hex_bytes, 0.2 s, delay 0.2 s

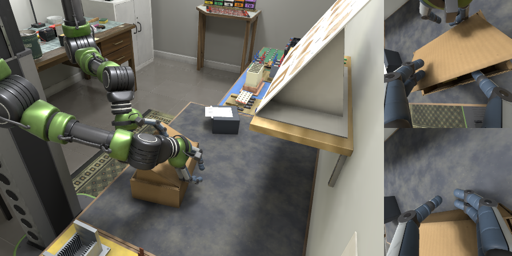R 35 606 641, 52 84 17, -40 41 -82, 22, tips 0 -20 145, 12 19 147, -12 19 147. L -112 557 705, 60 80 0, -58 44 -69, 90, tips 0 55 146, 12 -53 147, -12 -52 147. Base. Camera 691, 1 57 82, 100 -3 0

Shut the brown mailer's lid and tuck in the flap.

800800800800800800D348008008008008008008008008007BF83B7E77148918DB4EC8007F37FE800800800800800800800800800
